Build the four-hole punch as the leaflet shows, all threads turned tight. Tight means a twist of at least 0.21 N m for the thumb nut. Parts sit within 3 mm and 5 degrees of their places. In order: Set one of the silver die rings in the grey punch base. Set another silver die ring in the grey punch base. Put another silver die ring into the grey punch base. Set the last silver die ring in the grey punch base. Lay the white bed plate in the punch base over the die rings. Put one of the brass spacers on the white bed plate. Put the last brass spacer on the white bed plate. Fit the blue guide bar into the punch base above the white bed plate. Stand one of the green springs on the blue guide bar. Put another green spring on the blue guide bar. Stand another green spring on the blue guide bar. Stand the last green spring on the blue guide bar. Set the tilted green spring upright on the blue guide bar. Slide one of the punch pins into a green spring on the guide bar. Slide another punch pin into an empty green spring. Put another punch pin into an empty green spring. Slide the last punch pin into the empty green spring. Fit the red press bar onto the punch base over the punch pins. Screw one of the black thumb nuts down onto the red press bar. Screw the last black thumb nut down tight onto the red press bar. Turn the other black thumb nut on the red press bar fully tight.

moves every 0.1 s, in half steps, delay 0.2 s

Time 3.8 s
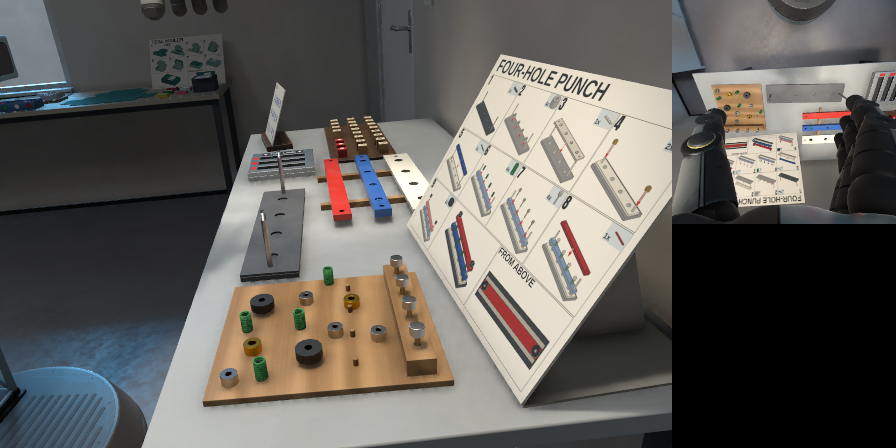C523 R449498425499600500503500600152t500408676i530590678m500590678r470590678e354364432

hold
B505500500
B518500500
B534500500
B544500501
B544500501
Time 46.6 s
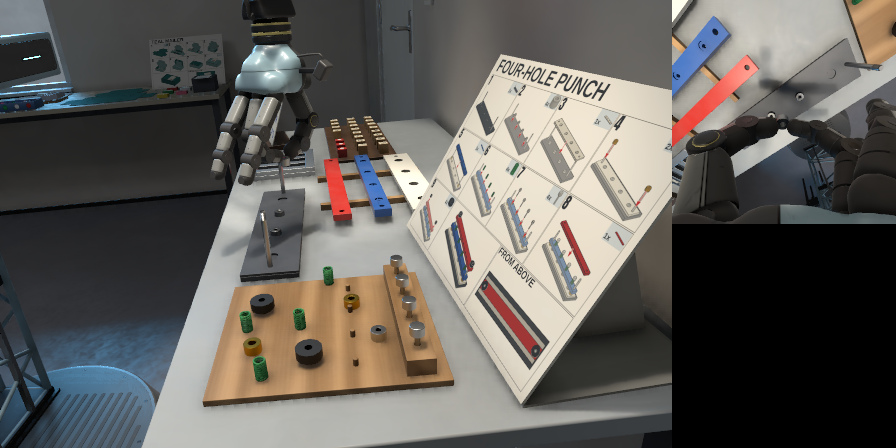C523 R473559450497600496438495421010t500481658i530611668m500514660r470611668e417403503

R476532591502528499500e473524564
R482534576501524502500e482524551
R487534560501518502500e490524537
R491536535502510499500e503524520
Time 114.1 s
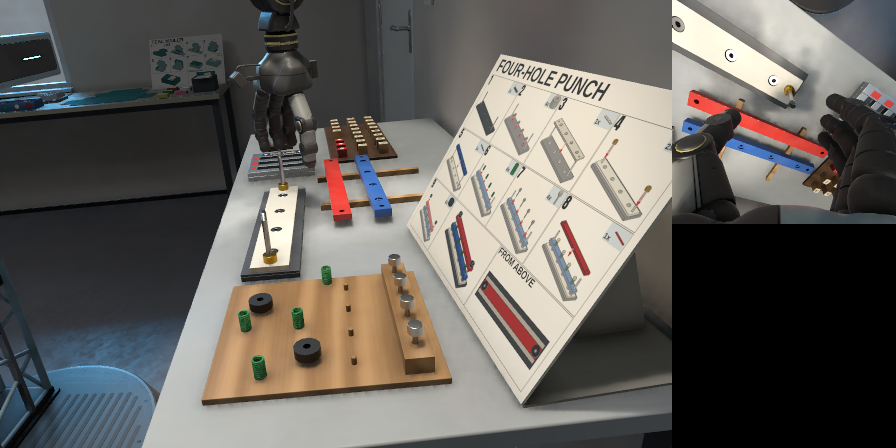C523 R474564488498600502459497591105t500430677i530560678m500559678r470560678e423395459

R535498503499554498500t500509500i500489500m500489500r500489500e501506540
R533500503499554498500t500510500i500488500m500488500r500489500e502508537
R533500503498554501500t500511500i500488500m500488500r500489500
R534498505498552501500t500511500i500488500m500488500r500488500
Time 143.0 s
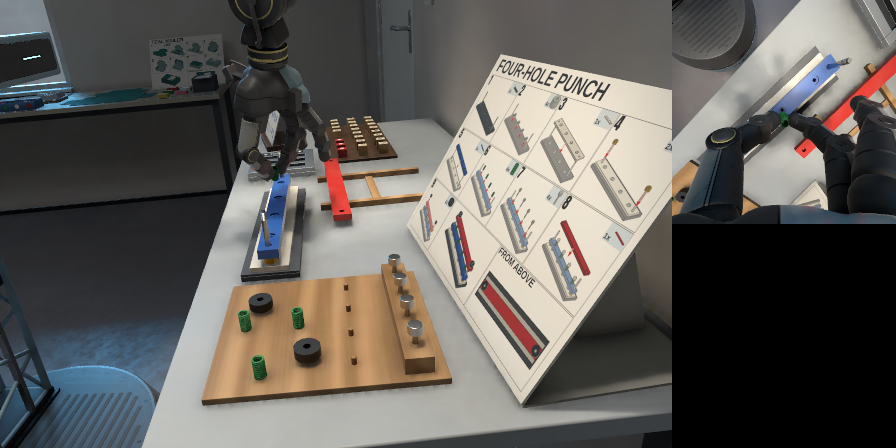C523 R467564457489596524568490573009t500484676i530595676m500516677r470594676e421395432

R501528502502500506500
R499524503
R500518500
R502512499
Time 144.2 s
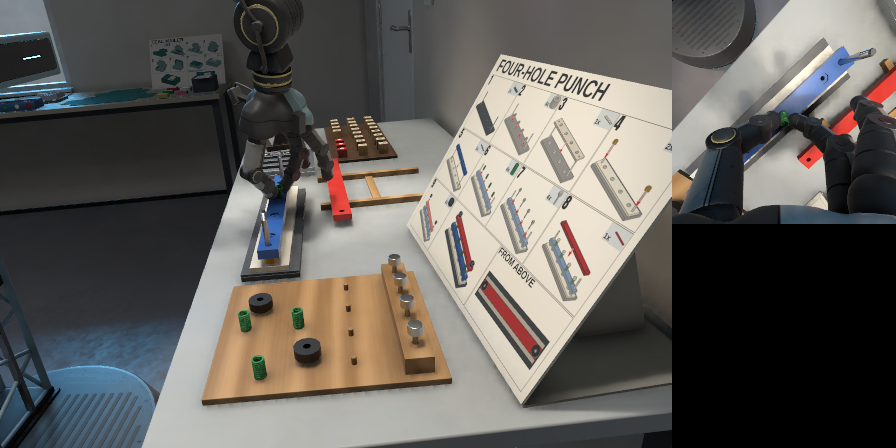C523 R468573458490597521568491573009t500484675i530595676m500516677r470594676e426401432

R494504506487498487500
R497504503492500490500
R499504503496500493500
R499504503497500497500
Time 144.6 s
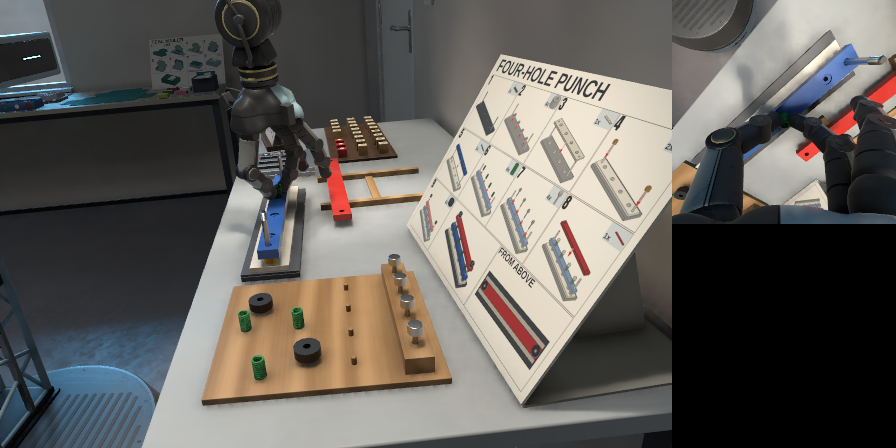C523 R467573458500599511567491574008t500484675i530595676m500515677r470594676e425397442

hold
hold
hold
hold
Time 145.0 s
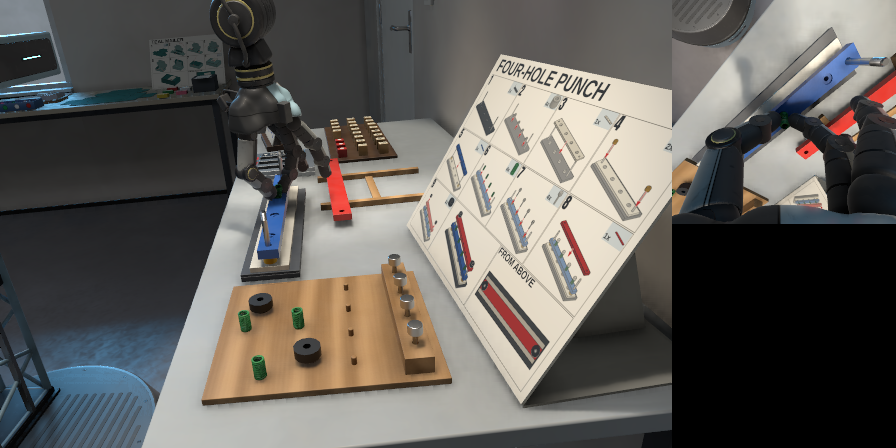C523 R467573458503600509567491574008t500484675i530595676m500515677r470594676e424396445

Rt500502500m500496499
Rt500500501m500499500
Rt500499500m500501500
hold
Rt500498500m500501500
Rt500497500i500502499m500501500r500502499
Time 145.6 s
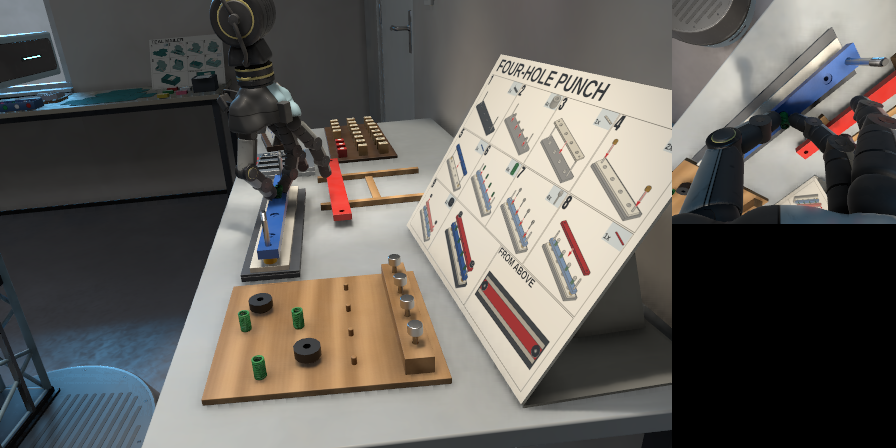C523 R467573458503600509567491574009t500484675i530595676m500517678r470594676e424396446

Rt500494501i500504498m500503500r500504498
Rt500493501
Rt500493501
Rt500493501r500501500
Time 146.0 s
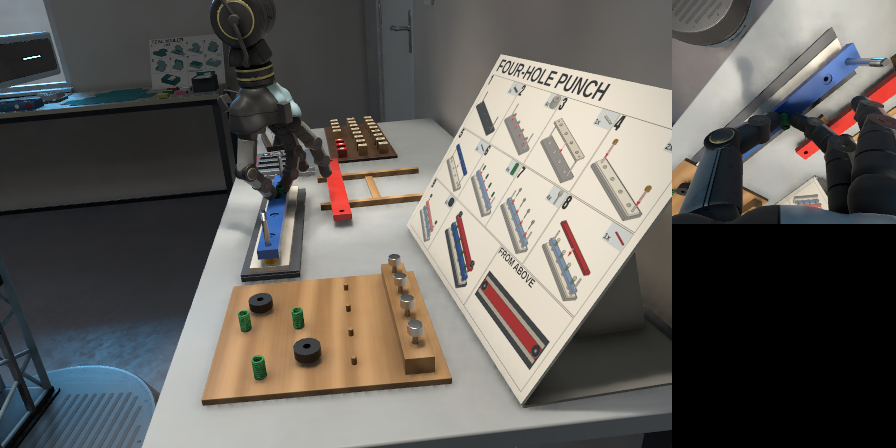C523 R467573459503600509567491574012t500483675i530596676m500518678r470595675e424396446

Rt500494501
Rt500494501
hold
Rm500499500
Rt500496502
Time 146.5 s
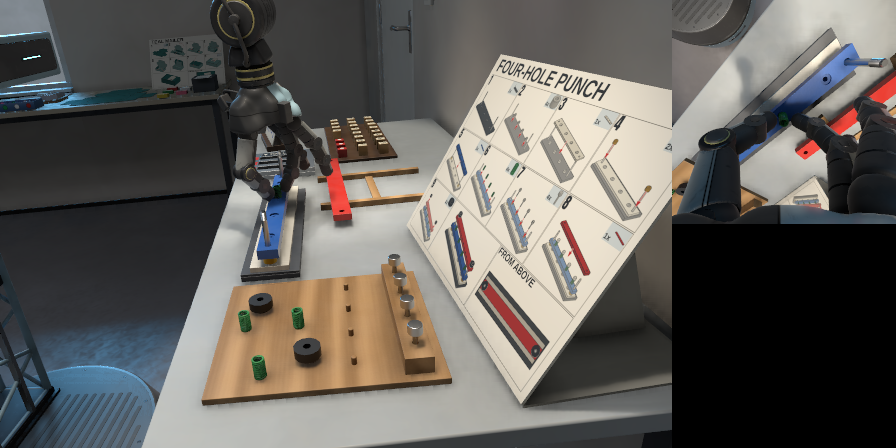C523 R467573459503600509567491574019t500478674i530599675m500520678r470598674e424396446

R499496498
R497486499t500497502
R503472490t500500501i500505498r500505498
R514456478500498500500t500502500i500515491m500501500r500514492
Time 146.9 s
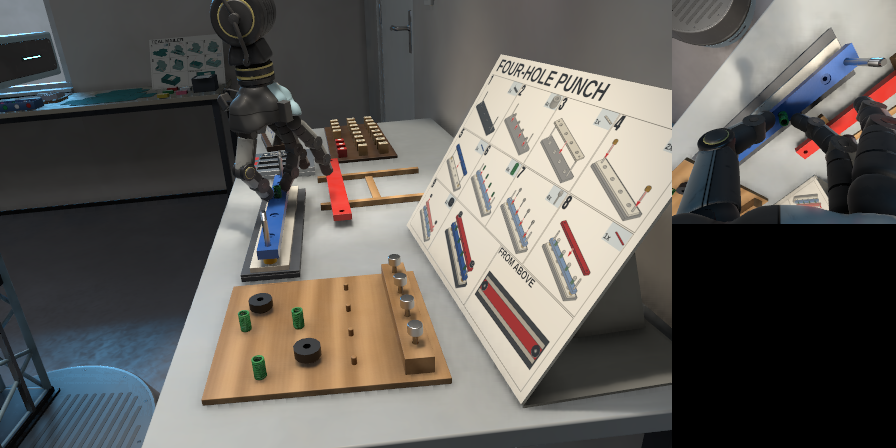C523 R467572458503600509567491574021t500475676i530599675m500519678r470598674e423395446

R529460454500496500500i500516490r500519488
R542482431500496500500i500515490r500518488
R553498414499496498500i500512490m500501500r500512491
R555504409501494497500i500509493r500508494e511524445
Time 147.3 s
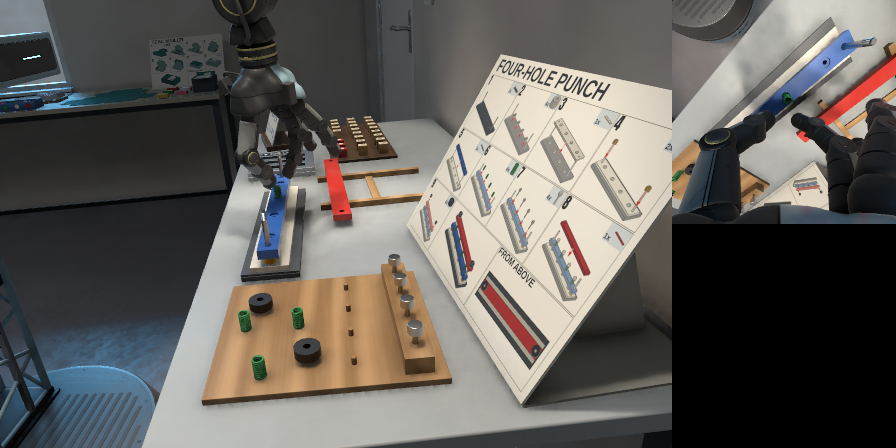C523 R471565452503600509565491575021t500476676i530613666m500520678r470613666e419391443

R551502408501494497500e510526444
R544504407499494498500e507524440
R536502401499494498500i500504496r500501499
R526502398499494496500
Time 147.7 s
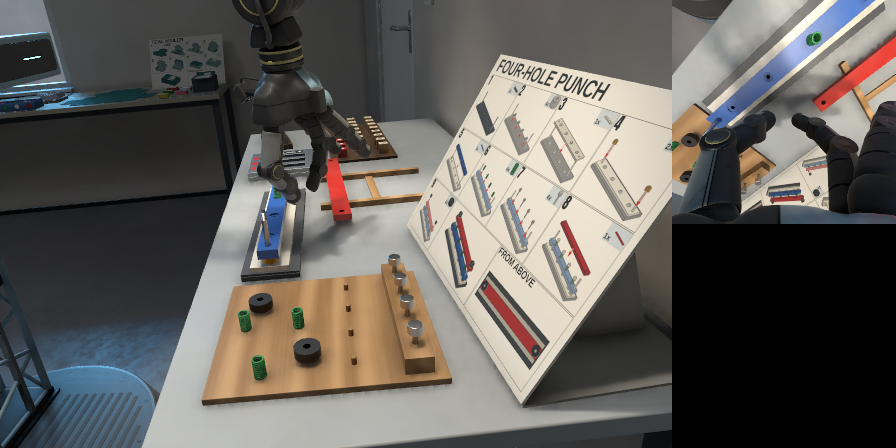C523 R482566432503599510562490578021t500476676i530622660m500521678r470624657e421396431

R515502397499494496500i500503497
R505504397497494499500i500503497
R494504396497496499500
R486502397499496498500
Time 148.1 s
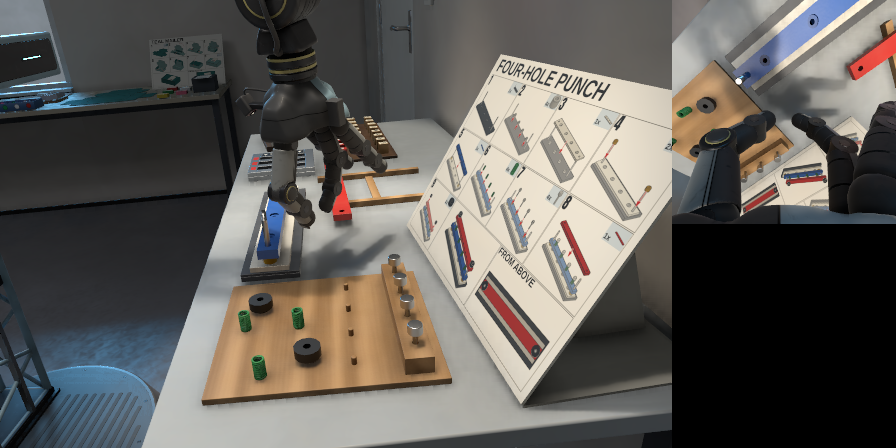C523 R487566408504599510557490581021t500476676i530621660m500521678r470623658e420401413

R478502400499494498500
R478502404499494498500i500503497
R481506414497496499500
R483510427497496499500e488514464
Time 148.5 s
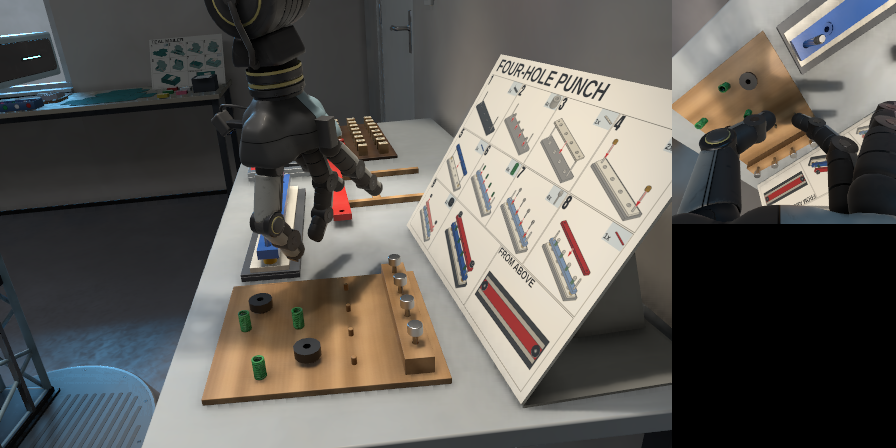C523 R483567386505599510554489584021t500476676i530620661m500521678r470623659e415404399

R488520451i500503497e497518473
R493532475e506524481
R499532492i500503497e511522490
R500524500i500503497e509514497
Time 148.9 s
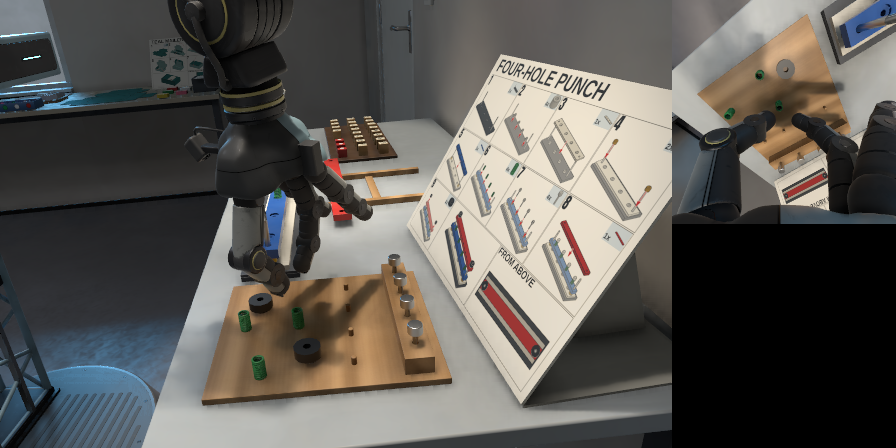C523 R481571374505599509552490585021t500476676i530619662m500521678r470623659e414408392

R501512502i500506494e506508500
R500504500e503502501
R500500500e501500502
Re500498500
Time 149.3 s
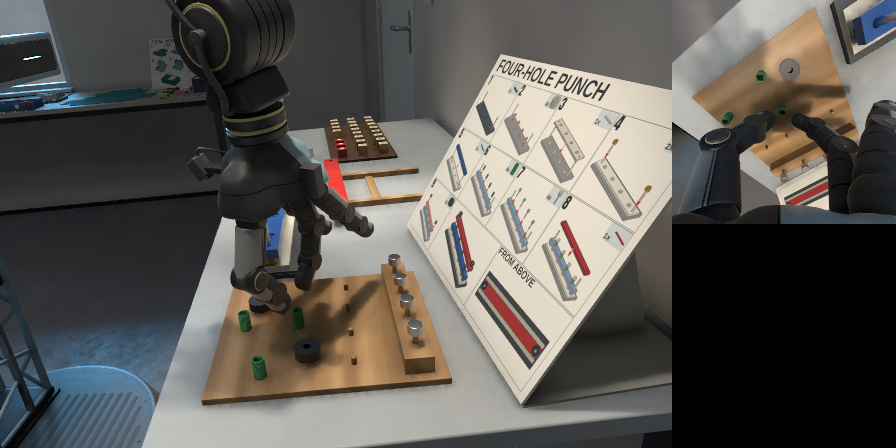C523 R481575374505599509552490585021t500476676i530618663m500521678r470623659e416410392

hold
hold
hold
hold
R500512500
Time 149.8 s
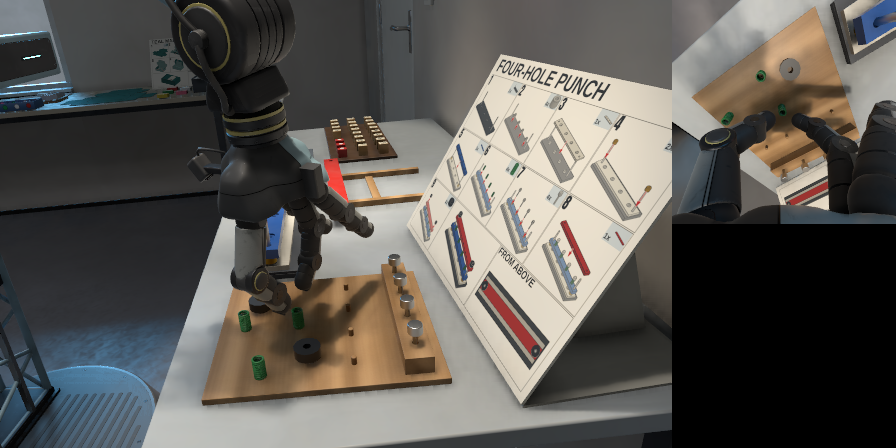C523 R481575374505599509552490585021t500476676i530619662m500521678r470623659e416410392

R502524499
R502530499
R500528500
R500520500
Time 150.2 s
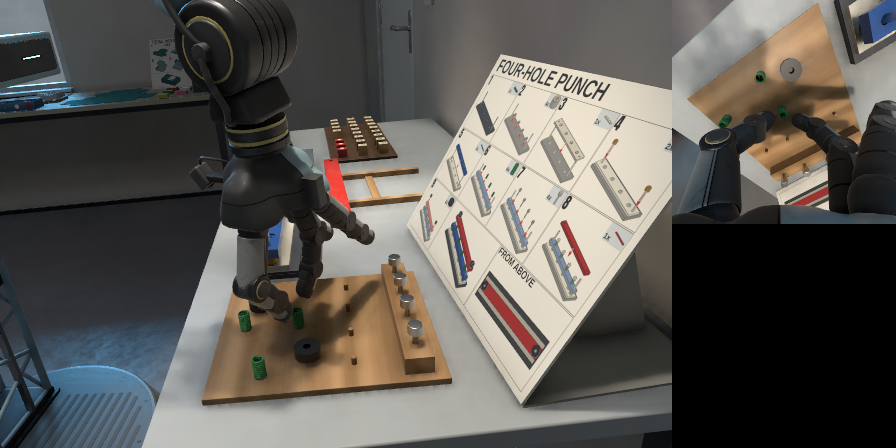C523 R481578374505599509552490585021t500476676i530619662m500521678r470623659e417412391

R502514499
hold
hold
Rt500502500m500499500
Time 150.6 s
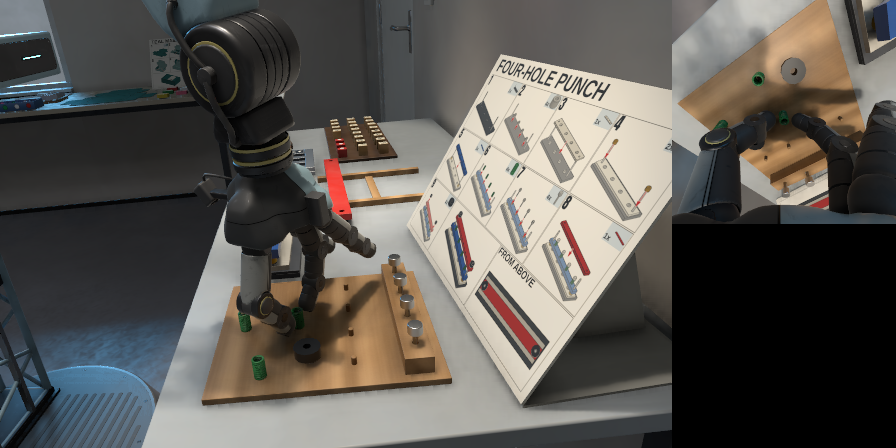C523 R481582374505599509552490585021t500476676i530619662m500521678r470623659e419416390

Rt500505500m500495500
Rt500505500
Rt500505500m500495500
Rt500505500m500495500
Rt500505500m500495500
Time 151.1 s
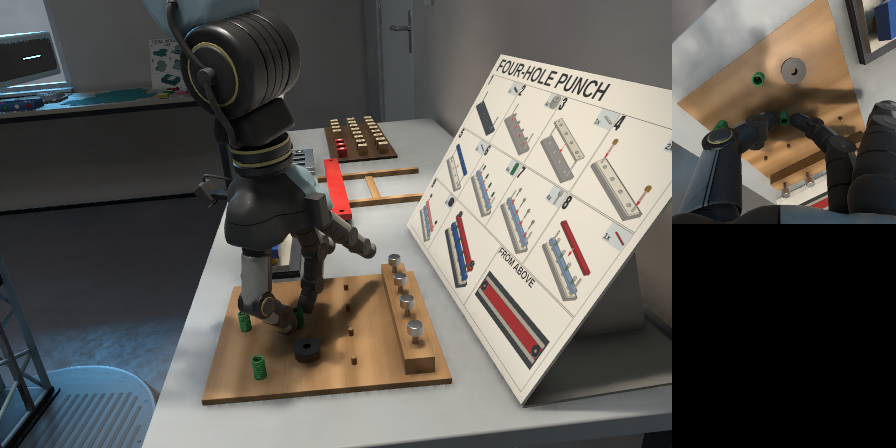C523 R481582374505599509552490585013t500480676i530619662m500517678r470623659e419416390

Rt500502499i500505495m500496498r500501499
Rt500505497i500502498m500492496r500498502
Ri500497502m500491496r500493506
Rt500507498i500494504m500491497r500490508
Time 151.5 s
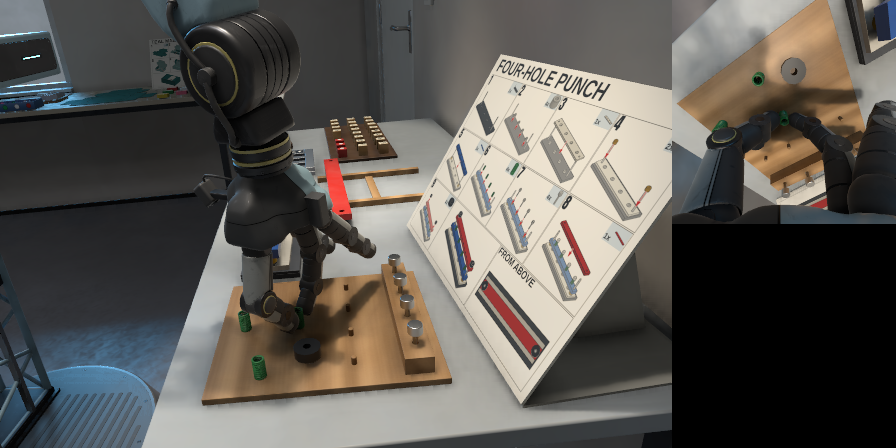C523 R481582374505599509552490585010t500483677i530619662m500516679r470623659e419416390

Ri500495504r500490507
Rt500506498i500498501r500493505
Ri500500499r500494504
Ri500499500r500492505
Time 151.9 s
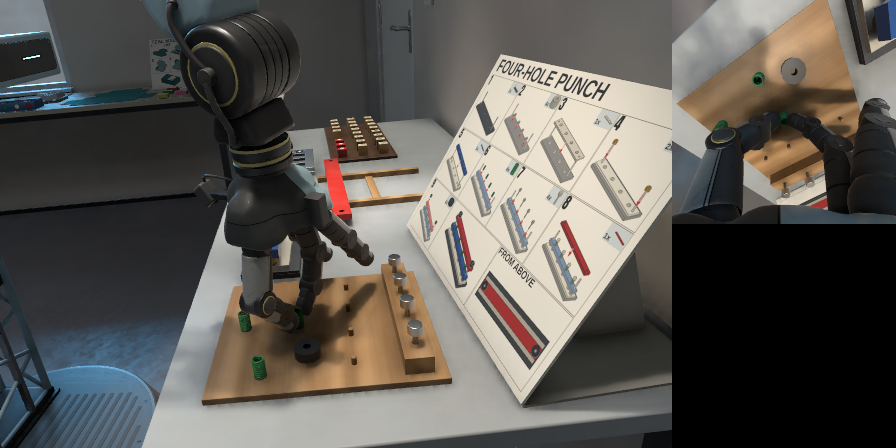C523 R481582374505599509552490585009t500483676i530609670m500515678r470613667e419416390

R498494501i500494503m500490496r500494504
R498490501i500492505r500495503
R500486500i500492505
R500484500i500494503
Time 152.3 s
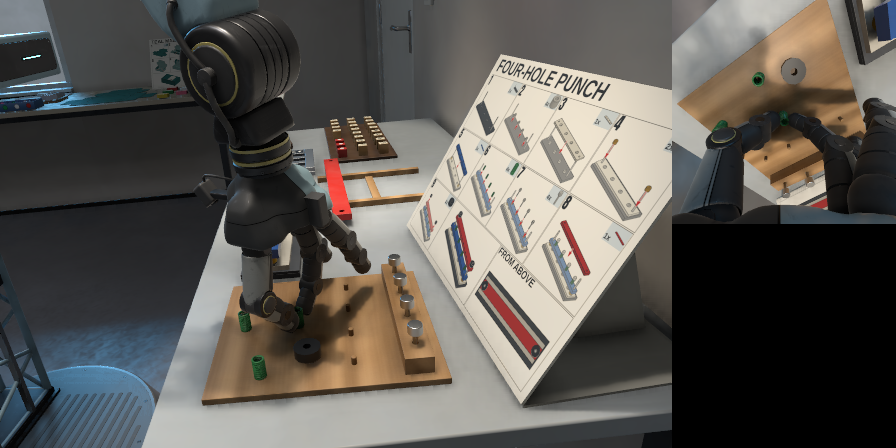C523 R481582374505599509552490585009t500483676i530607670m500515678r470605672e418415390

R500478500
R500472500
R500476500i500498501r500499500
R500486500i500497501
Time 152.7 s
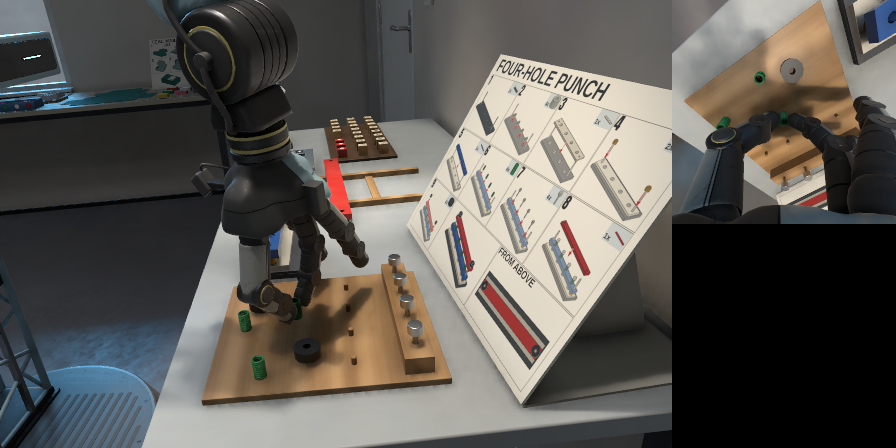C523 R481578374505599509552490585009t500483676i530598675m500515678r470603673e417413391

Rr500498501
Rr500496502
hold
hold
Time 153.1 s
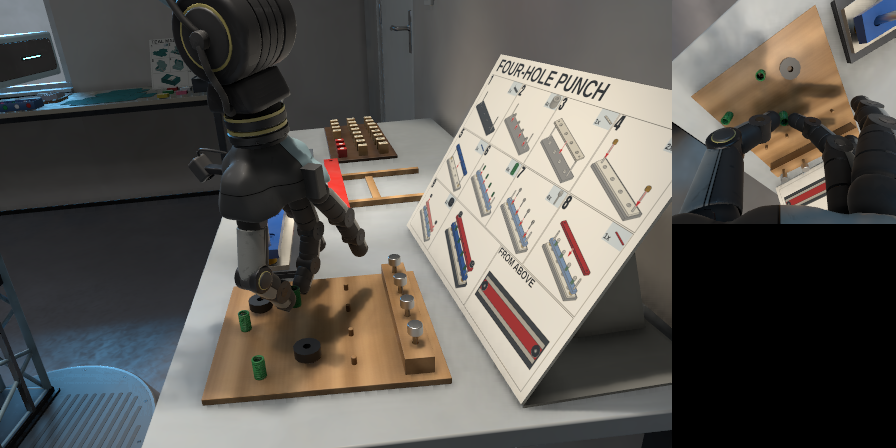C523 R481575374505599509552490585009t500483676i530595676m500515678r470599675e416410392

R501488504
R502476512500502500500
R507474538503510501500r500498500
R511480568503516503500
R519484591504522505500r500498501e521480562
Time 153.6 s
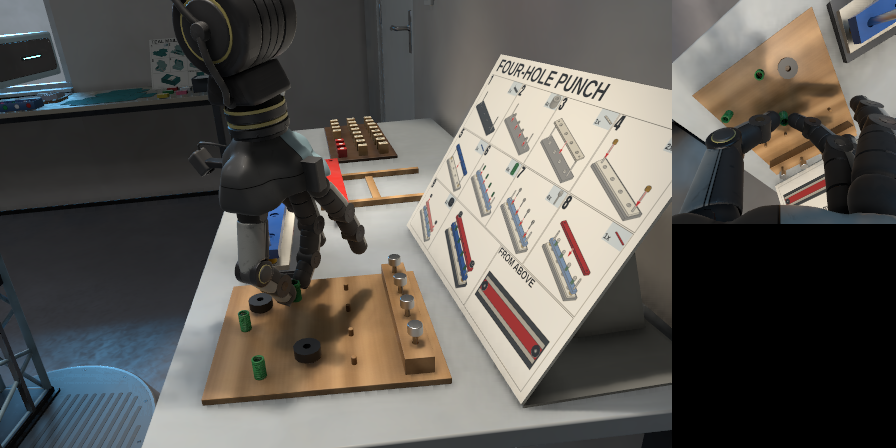C523 R482572376505599509554490584009t500483676i530595676m500515678r470598675e415407394

R520484601506526504500e524480570
R517486604506526504500e522482569
R516486602506526504500
R512486604506526506500
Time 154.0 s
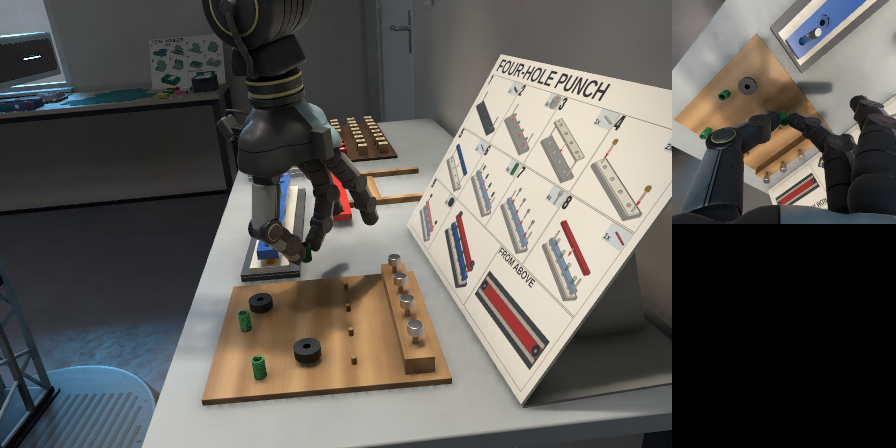C523 R485568396504599511568489573009t500483676i530595676m500515678r470595676e420403408

R509486605506526506500
R500486606506526504500
R492484604508528504500
R483484603508528504500
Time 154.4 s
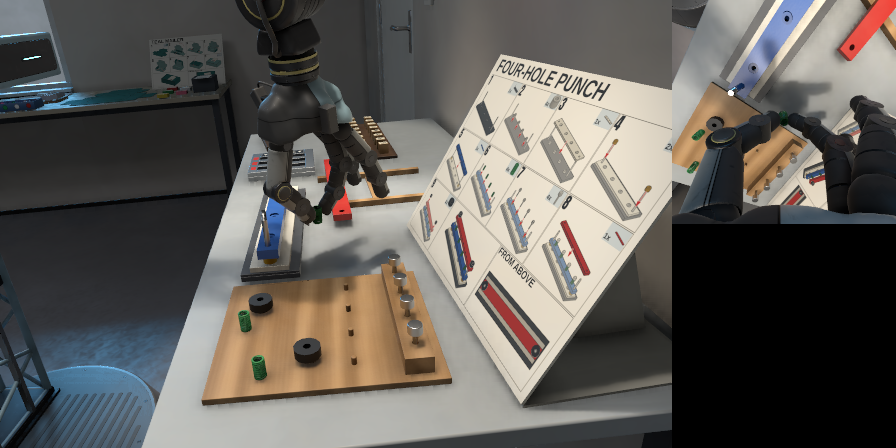C523 R487565418503599514581489557009t500483676i530595676m500515678r470595676e422399422

R478486601508526504500
R471486599507526502500
R462486598507526502500
R457484595507526502500
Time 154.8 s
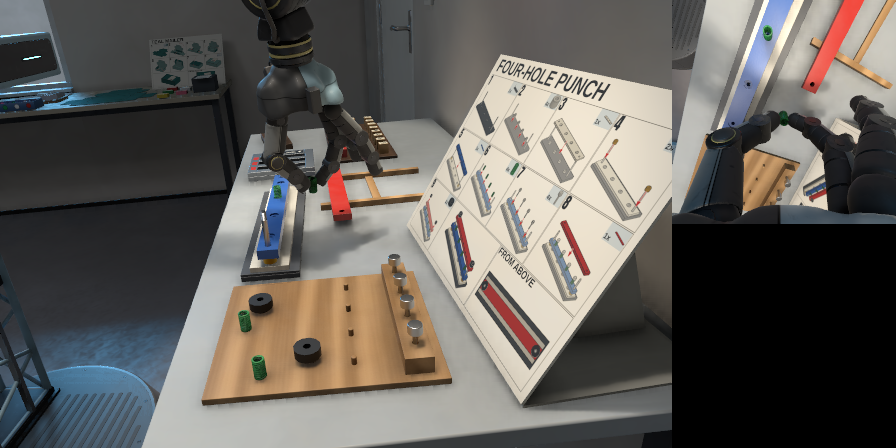C523 R483562441504598518592489539009t500483676i530595676m500515678r470595676e420394433

R454486594508526504500
R453486590508526504500
R455488585507524502500e481476536
R461494577507520502500
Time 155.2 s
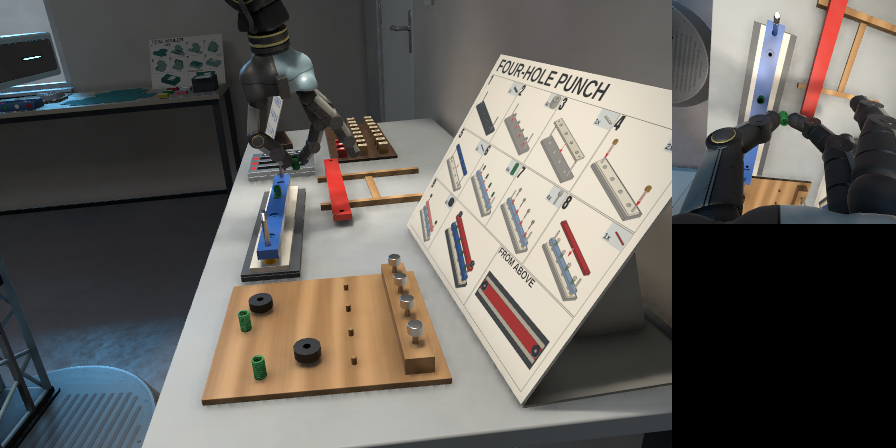C523 R474559461506597522598490519009t500483676i530595676m500515678r470595677e416388441

R468504562505516502500
R481520536504510501500
R493532515
R498530501
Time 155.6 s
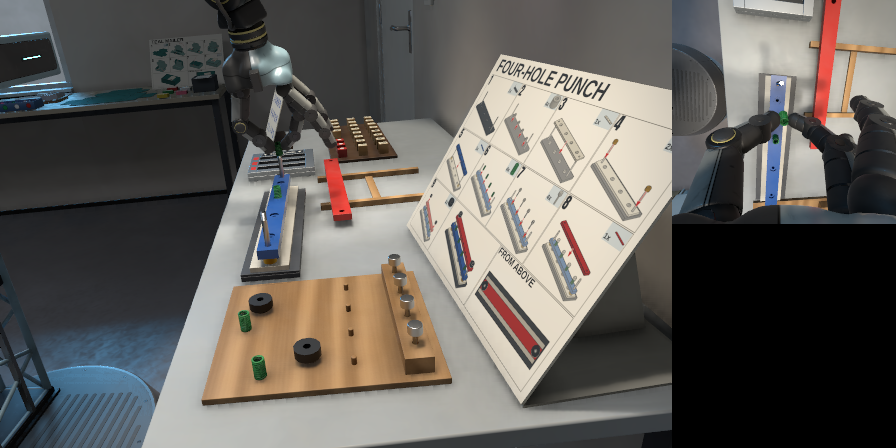C523 R466559476509597524599490504009t500483676i530595676m500515678r470595677e415386446

R500518500
R500506500500500500500
hold
hold
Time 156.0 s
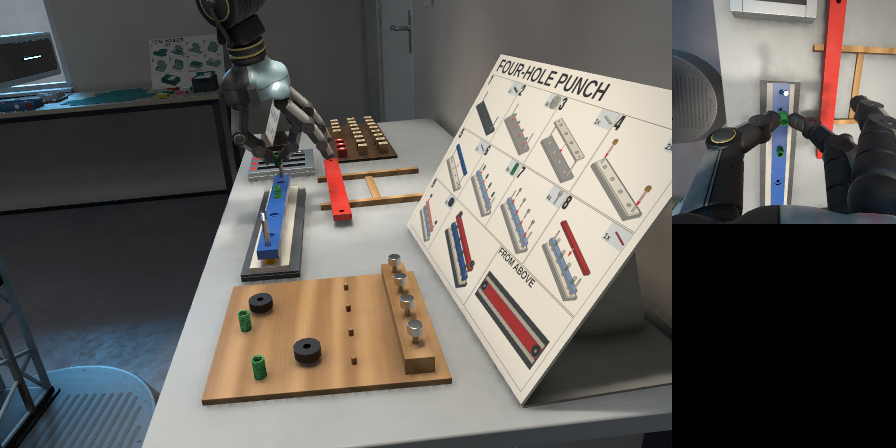C523 R466564477509596525599490504009t500483676i530595676m500515678r470595677e418390444

hold
R498500501
hold
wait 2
R500512500503500501500
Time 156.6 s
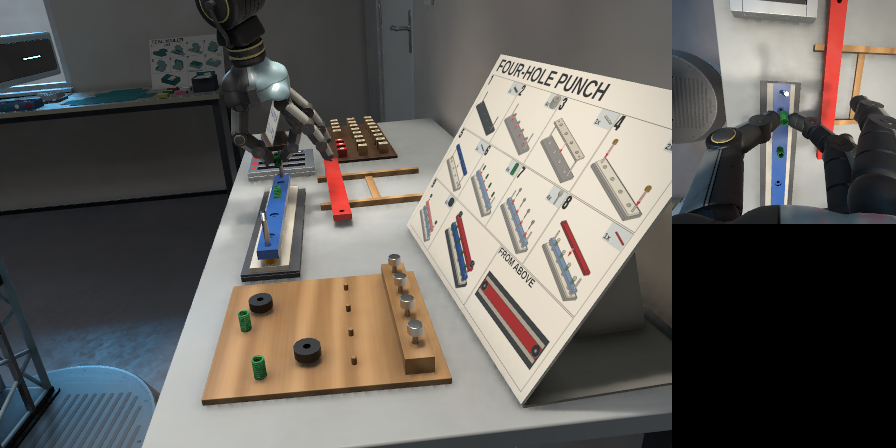C523 R466564477509596525599490504009t500483676i530595676m500515678r470595677e418390444

R500524500505500502500
R502530499506500504500
R502528499
R500524500503500501500
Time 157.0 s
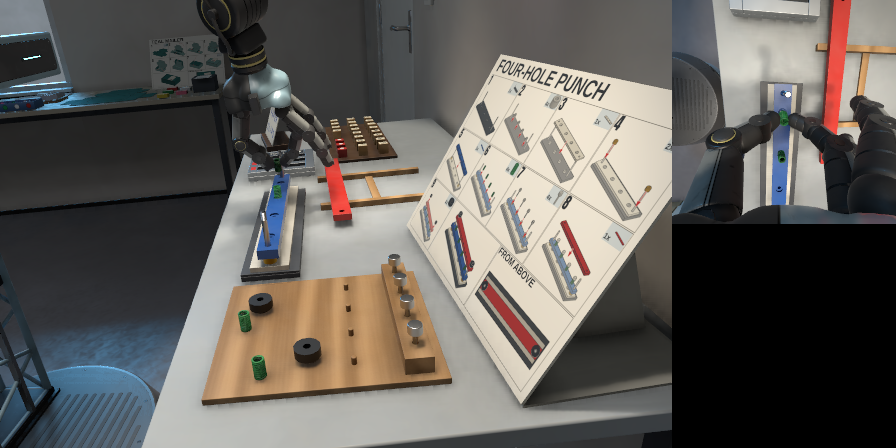C523 R466568477507596527600492503009t500483676i530595676m500515678r470595677e422394440

R500516500
R499512498
R500508500
R499504498
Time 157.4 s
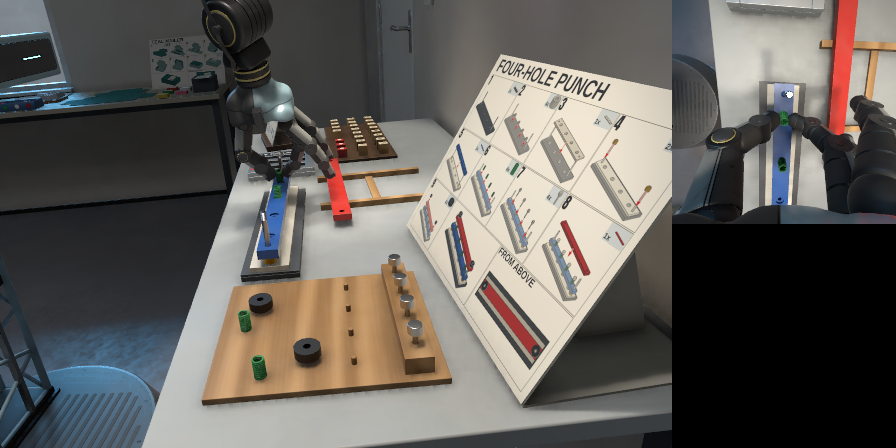C523 R466572477506596529600492503009t500483676i530595676m500515678r470595677e424397438

R501502496498500501500
R499502498492500501500
R499502504485500499500
R499502509482500498500
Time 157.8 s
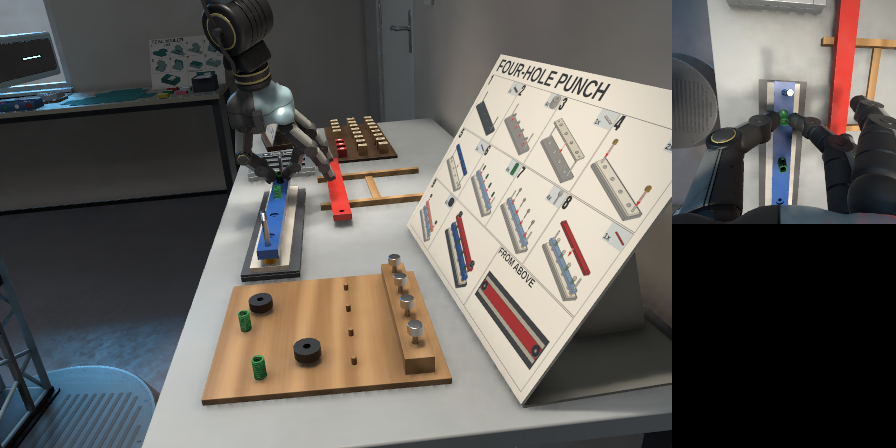C523 R466573477506596527600493503008t500483676i530595676m500515678r470595677e425398437

R499502509480500498500
R498504507478500499500
R498504507481500500500e488498606
R500502506485500499500
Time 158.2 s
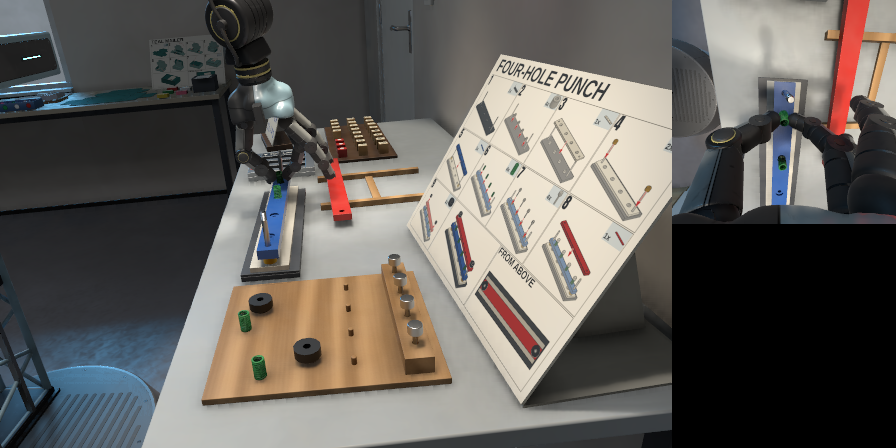C523 R466573478507599515600492504008t500483676i530595676m500515678r470595677e424395455

R501502504489500499500
R501500502491500499500
R501500502496500499500
hold
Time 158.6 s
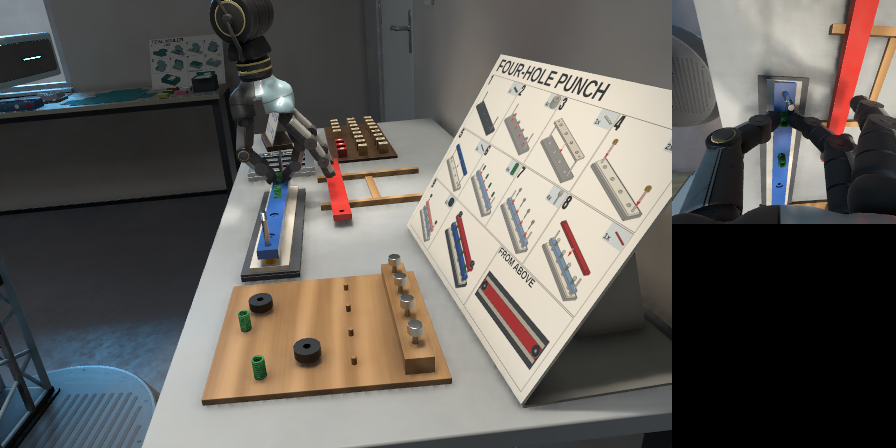C523 R466573478508600506600492505008t500483676i530595676m500515678r470595677e422395472

R500502500
hold
hold
hold
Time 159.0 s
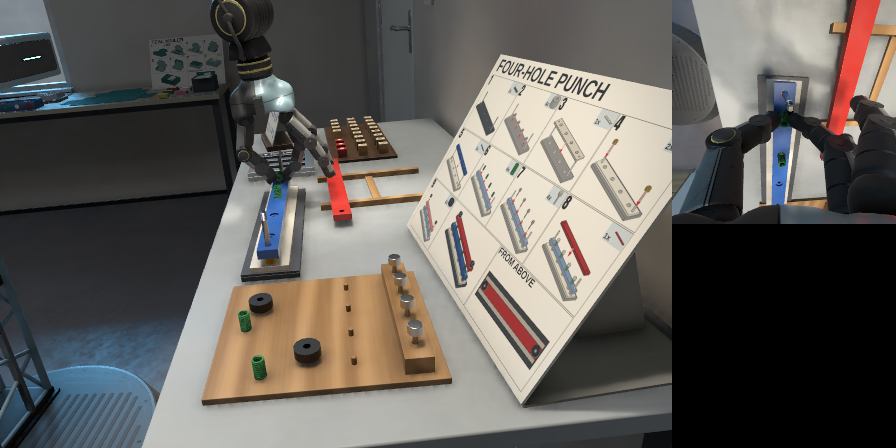C523 R466573478508600504600492505008t500483676i530595676m500515678r470595677e421395475

Rt500504499m500492498
Rt500502499m500497499
Rt500499500m500501500
hold
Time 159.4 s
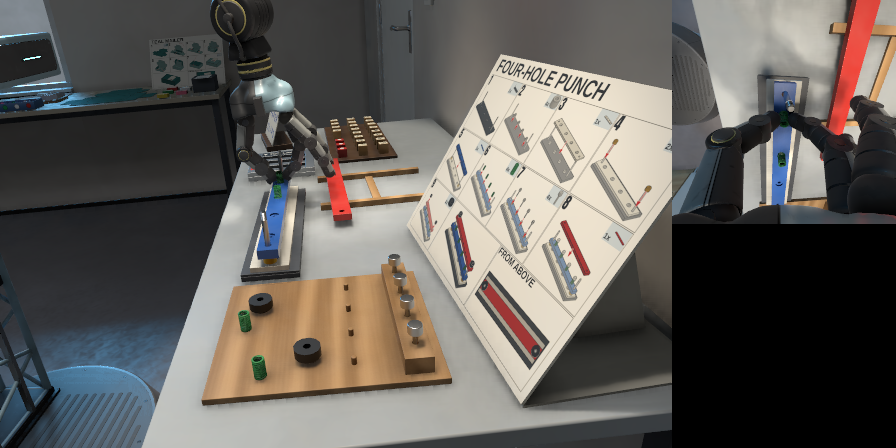C523 R466573478508600504600492505009t500483676i530595676m500515678r470595677e421395475

Rt500499500
Rt500499500m500501500
Rt500497500m500503500
Rt500495500m500504500
Rt500496500i500505497r500505497
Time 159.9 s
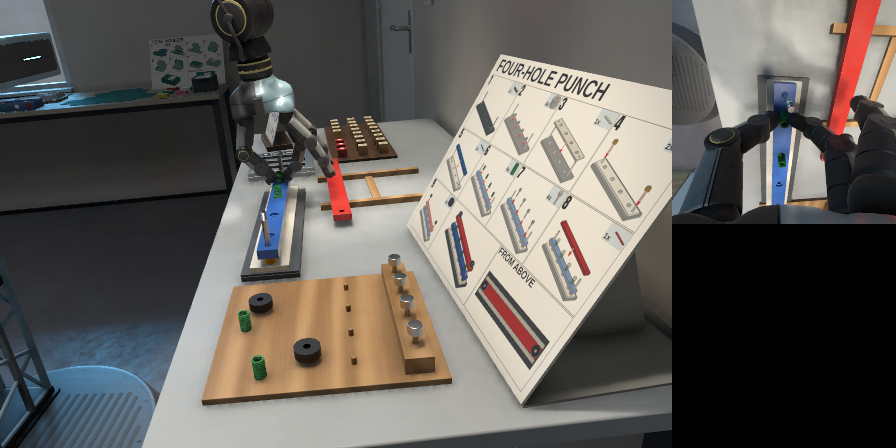C523 R466574479508600504600492505012t500481676i530595676m500517678r470595677e421395475

Ri500516491r500517491
Ri500520488r500519489
Ri500519488r500516489
Ri500512492r500510492
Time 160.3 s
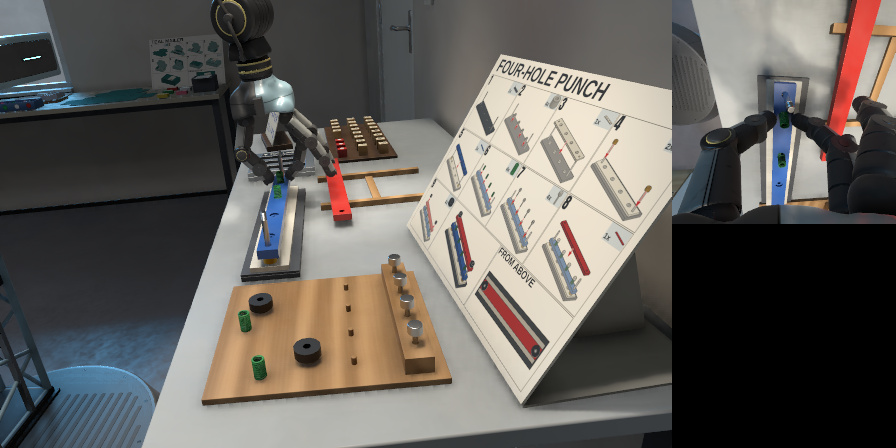C523 R466574479508600504600492505020t500477676i530600673m500520678r470601674e421395475

Ri500509494r500511491
Ri500507495
R500498500
R500488500r500502498
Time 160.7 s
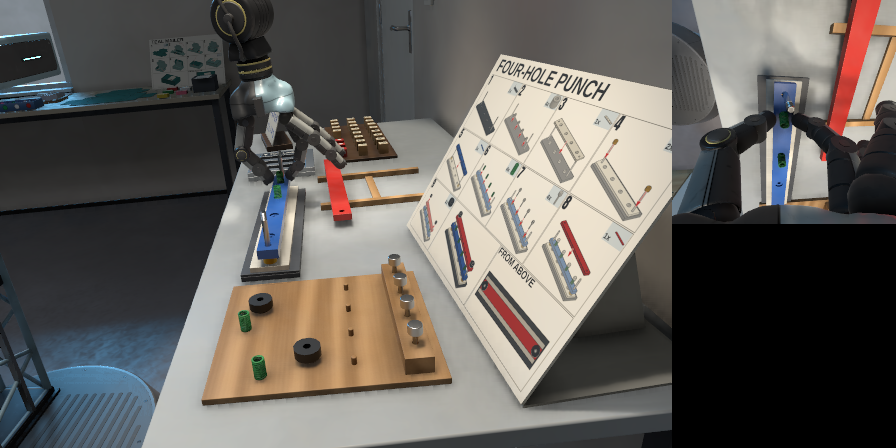C523 R466574478508600504600492505020t500477676i530620661m500521678r470619662e421395475

R499476496i500501499
R492460482i500502498r500501499
R484450461
R477456432500502500500
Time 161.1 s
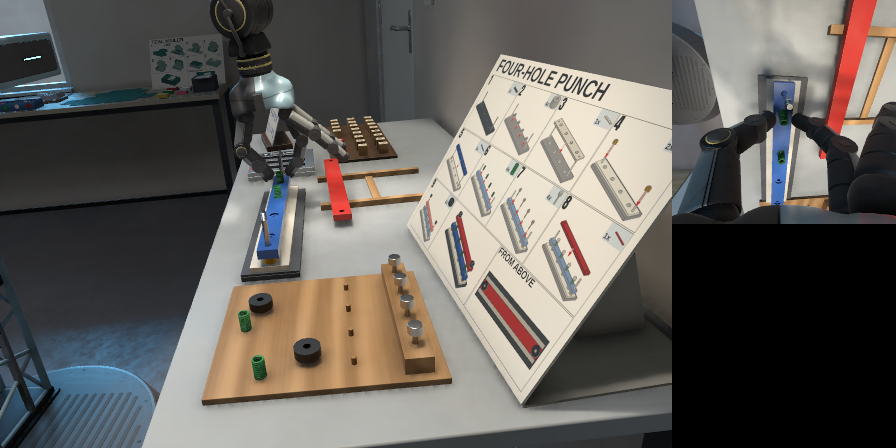C523 R465570478508600504600492505020t500477676i530623659m500521678r470624657e417391474

R468472407498502501500
R466482395497502499500i500503497
R466484395499504498500
R466486395
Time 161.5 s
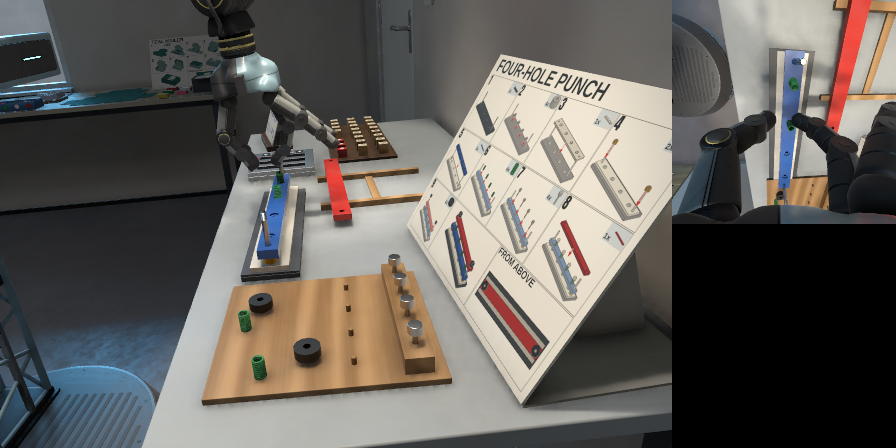C523 R461562465508600504600492504020t500477676i530623659m500521678r470625657e413385466

R472488393498502501500
R480492393497502499500
R486494393497504499500
R493500388
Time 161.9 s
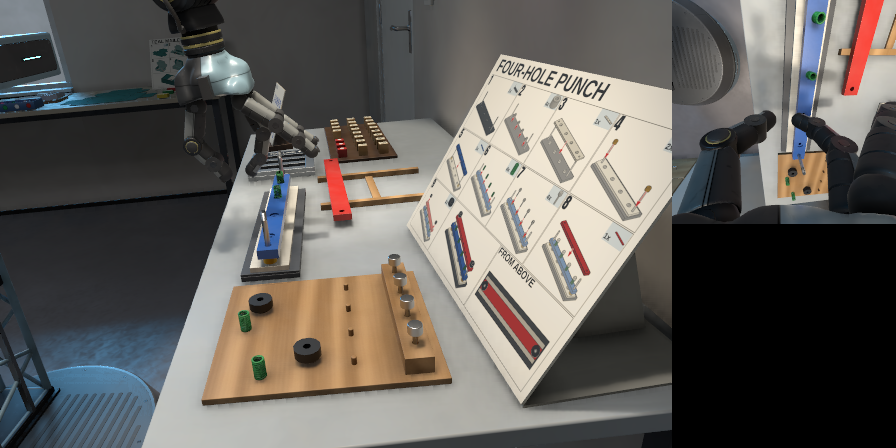C523 R454559442510599503599490503020t500477676i530622659m500521678r470625657e409381447

R502506389498502501500
R513510392498502501500
R520512394498504501500
R527518393
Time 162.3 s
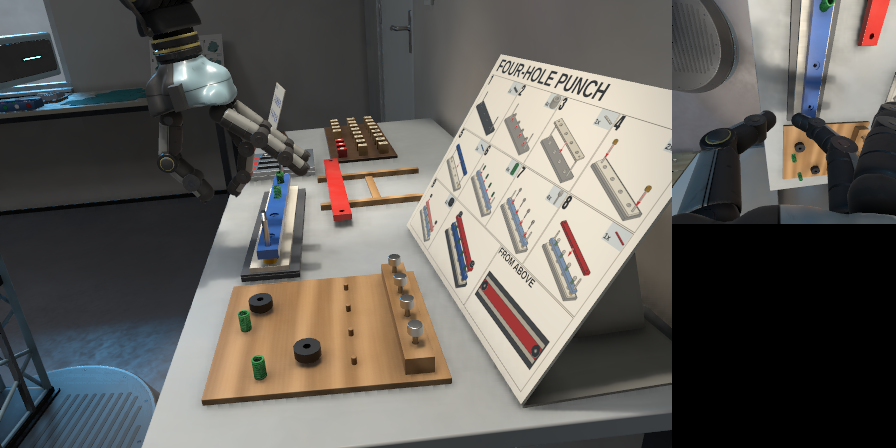C523 R453559419510599502599490501020t500477676i530622659m500521678r470625657e407382431

R530520397497502499500
R531522399497502499500
R530520403497504499500
R529522414
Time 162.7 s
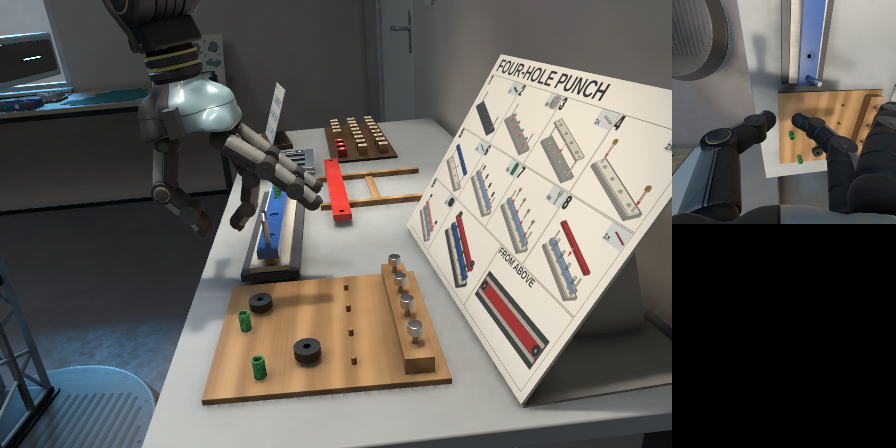C523 R458563396510599501600490499020t500477676i530622659m500521678r470625657e409388418

R524524428
R515532457
R506538481
R501532497
